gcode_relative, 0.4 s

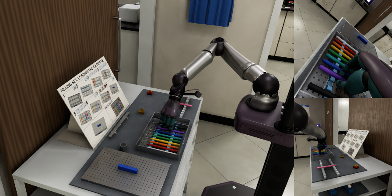R 409 272 894, 0 12 -99, -11 99 12, 4, tips 15 33 125, 16 59 126, 7 45 63, -10 42 56, -22 42 51. Base. Camera 58 1297 1646, 38 -79 -48, -89 -45 5

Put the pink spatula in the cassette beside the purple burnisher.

G91 G1 X5.8 Y-48.3 Z24.8 A-1.3 B-0.1 C0.3 S3.6
M100 (thumb) -0.2 0.9 -0.5
M100 (index) 0.3 1.0 -0.1
M100 (middle) 0.1 -1.0 5.3
M100 (ring) 0.1 -0.9 5.3
M100 (little) 0.0 -1.2 4.4
